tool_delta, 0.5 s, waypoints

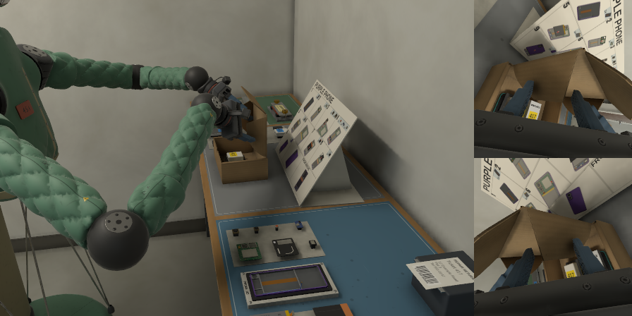R 23 482 1290, 60 54 60, 5 72 -69, 64. L -2 481 1441, 75 53 -39, 17 -73 -66, 63. Base. Camera 650, -2 41 91, 100 4 0

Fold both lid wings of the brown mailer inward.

R535532437494481516499 L537468437506481484499 B500500500
